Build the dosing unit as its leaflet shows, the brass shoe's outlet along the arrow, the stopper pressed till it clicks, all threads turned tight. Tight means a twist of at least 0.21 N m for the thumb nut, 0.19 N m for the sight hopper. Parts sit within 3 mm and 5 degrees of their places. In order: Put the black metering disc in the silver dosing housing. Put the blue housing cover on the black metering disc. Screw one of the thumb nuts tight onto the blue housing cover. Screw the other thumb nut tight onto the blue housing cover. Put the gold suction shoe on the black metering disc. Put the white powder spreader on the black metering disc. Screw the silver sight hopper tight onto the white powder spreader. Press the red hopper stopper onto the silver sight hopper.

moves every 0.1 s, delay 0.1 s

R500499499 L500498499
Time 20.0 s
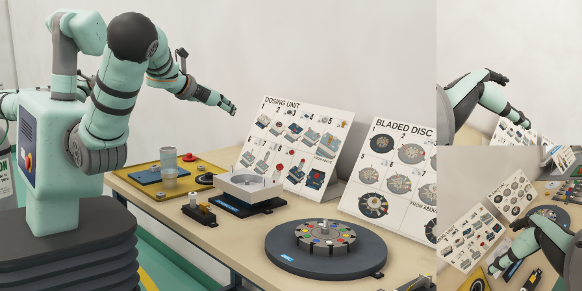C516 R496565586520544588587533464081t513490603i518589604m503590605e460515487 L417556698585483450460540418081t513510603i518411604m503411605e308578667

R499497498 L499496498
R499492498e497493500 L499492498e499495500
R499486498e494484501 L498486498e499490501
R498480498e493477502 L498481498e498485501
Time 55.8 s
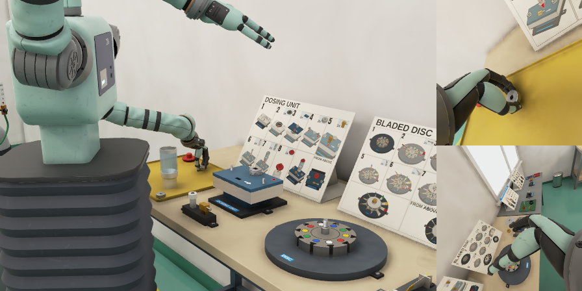C516 R517515517560543567559533426081t513490603i518589604m503590605e433462454 L480647699500600500453500412023t513479604i520445605m505444605e400581661

hold
hold
L501498499
hold
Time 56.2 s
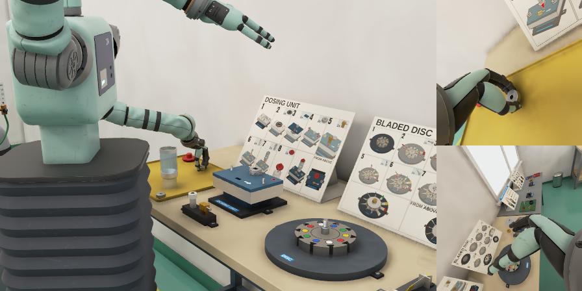C516 R517515517560543567559533426081t513490603i518589604m503590605e433462454 L480647699500600500453500412022t513479604i521446605m506444605e400581661

hold
hold
L500489499
L501480496500499500500
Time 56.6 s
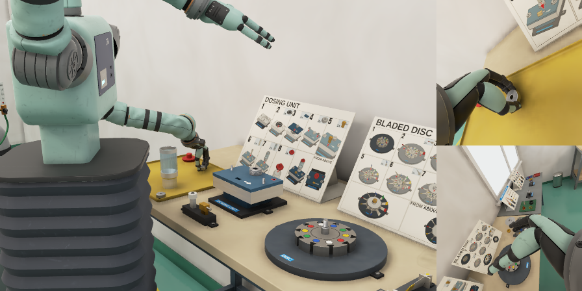C516 R517515518560543567559533426081t513490603i518589604m503590605e433462454 L480647699500600500453500412022t513479604i521446605m506444605e400581661

L507476482500496500500
L513476467500492500500e507514486
L518477458500490500500e515521478
L520479453500489500500e522526469
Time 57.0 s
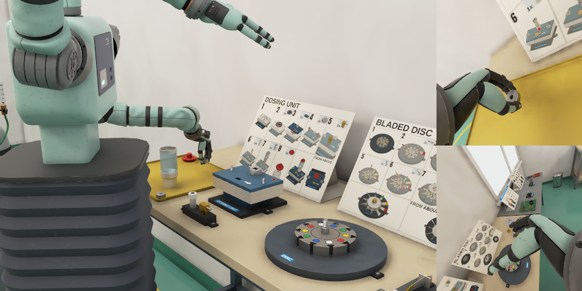C516 R516515518560543567558533426081t513490603i518589604m503590605e433462454 L484637690501600500461500408022t513479604i521446605m506444605e400583658

L521480451500488500500e528526463
L521480451500488500500e533525459
L521480452500488501500e536522455
L520481452500488501500e538517453
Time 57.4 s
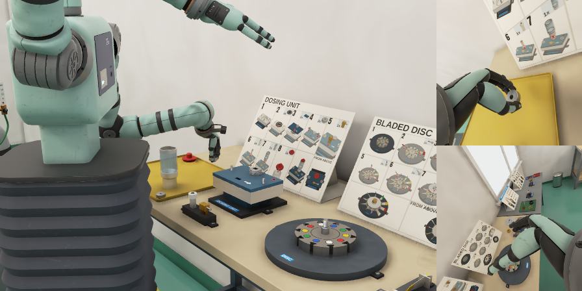C516 R517516517560543567558533426081t513490603i518589604m503590605e433461454 L493629669501600500477500403022t513479604i521446605m506444605e411594643

L520481451500488500500e537510457
L521480451500488500500e537506456
L520481453500489501500e537502452
L518484457500490501500e533498453
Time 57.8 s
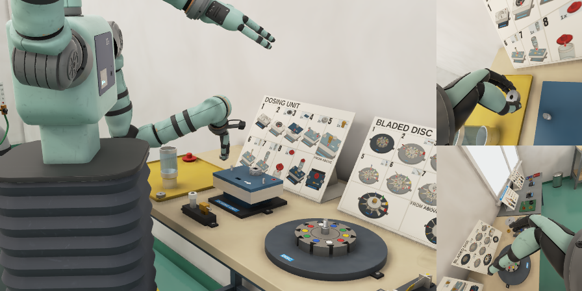C516 R517516517560543567558533426081t513490603i518589604m503590605e434461454 L502621648501600500495500400022t513479604i521446605m506444605e427599624

L513496469501492500500e520497469
L507507482
L502506493500498500500
Lt503481494m499510496
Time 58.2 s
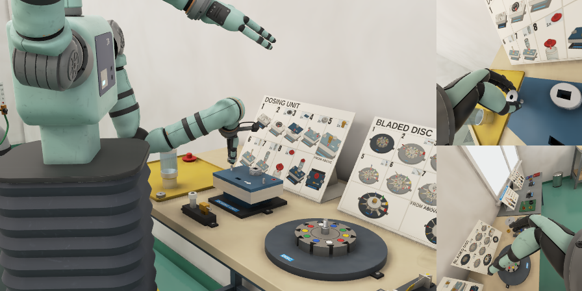C516 R517516517560543567558533426081t513490603i518589604m503590605e433462454 L508621637500600501505501400022t513479604i521446605m506444605e436598611

hold
hold
L499499500
hold
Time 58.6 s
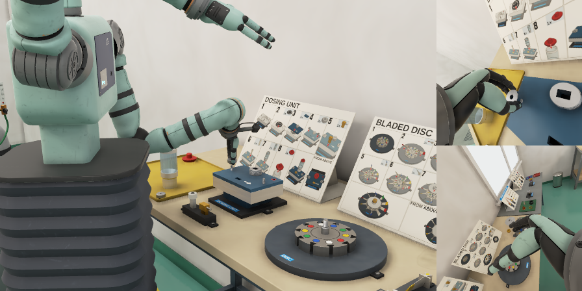C516 R517516517560543567558533426081t513490603i518589604m503590605e433462454 L507621637500600501506501400022t514479604i521446605m506444605e437598610

L499499500
L498499501
L498499501
hold
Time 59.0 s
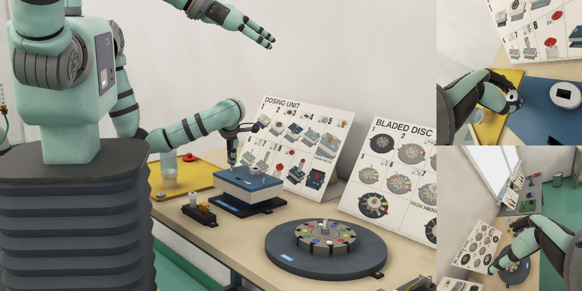C516 R517516517560543567558533426081t513490603i518589604m503590605e433462454 L507621637500600501505501400022t514479604i521446605m506444605e436598610

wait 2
L499499500499500501500
L499500501499502501500
L500500501499508501500
L500499501500517500500
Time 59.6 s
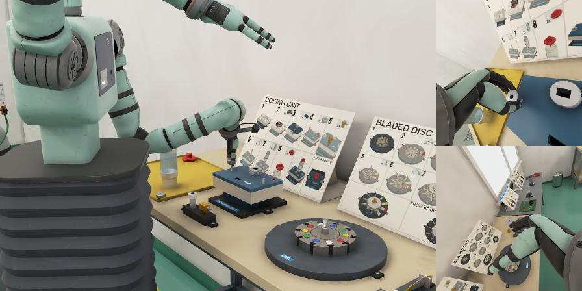C516 R517516517560543567558533426081t513490603i518589604m503590605e433462454 L507622637499600500504500400022t514479604i521446605m506444605e436598610

L499500502500533499500e476501549
L499501501500547499500
L498502500499553500500e469481584
L498503500499555500500
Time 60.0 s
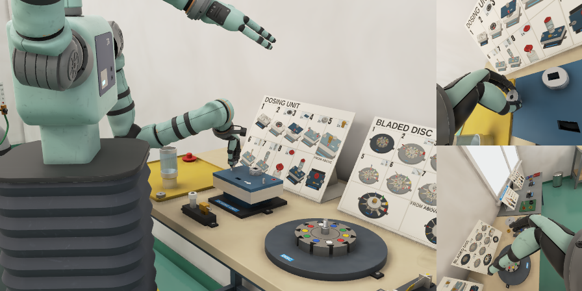C516 R517516517560543567559533426081t513490603i518589604m503590605e433462454 L508622637500600501459501409022t514479604i521446605m506444605e427598630

L498504500499555500500
L499503499498555500500
L499502499498555500500t500481494m499509497
L499502499498555500500
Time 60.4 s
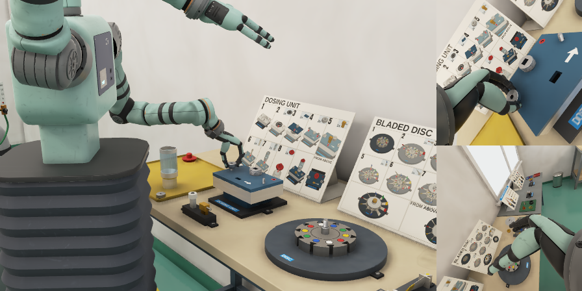C516 R517515518560543567559533426081t513490603i518589604m503590605e433462454 L507625637500600502405500469022t515479604i521446605m506444605e419581663

L498500498498554500500
L498500499499552500500
L499500501499550500500e532457516
L500499503499547500500
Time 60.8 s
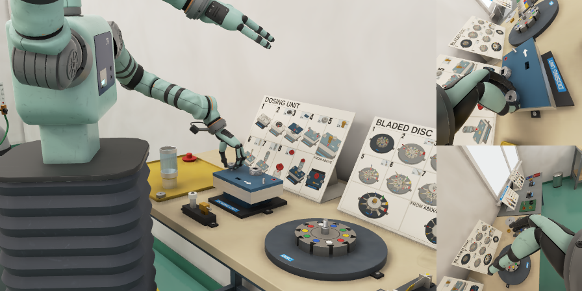C516 R517515518560543567558533426081t513490603i518589604m503590605e434461454 L507625636500600502417499556021t513478604i521446605m504444605e430553682

L500499502499549500500
L500499501499553500500
L500499500499555500500
L500500500499555500500
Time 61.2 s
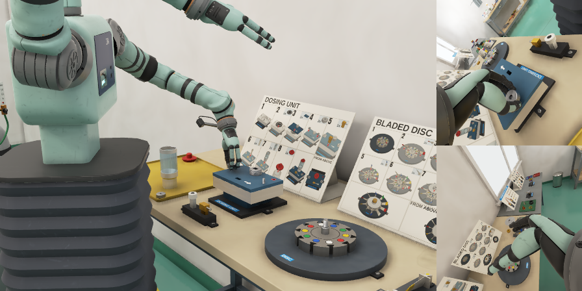C516 R517516517560543567558533426081t513490603i518589604m503590605e434461454 L506625637501600501469500595021t514478604i521445605m504444605e438554679

L501499500499545500500
L500499499500531500500
L500499499501517500500
hold
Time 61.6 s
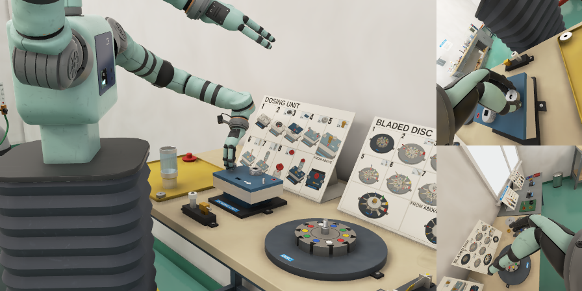C516 R517516517560543567558533426081t513490603i518589604m503590605e434461454 L506625637501600498534501594021t515478604i521445605m504444605e450557673

Lt498482495
hold
Lt498483495
L499498496t499492498i499505499m500504499
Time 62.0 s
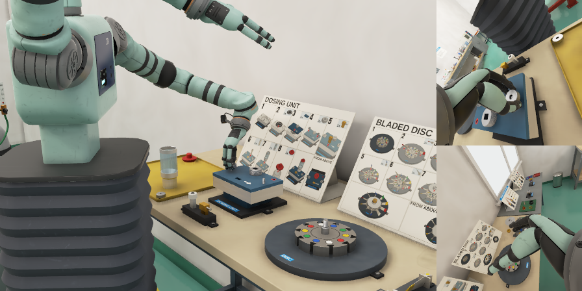C516 R517515517560543567559533426081t513490603i518589604m503590605e434461454 L507625637501600499539501592021t514478604i521445605m504444605e452557672

L498497493501501501500t501500500i500499500m500501500
L500497490t501500500m500498500
L504498488t500499499i500497500m500497500
L505498485t499498499i500496500m500496500
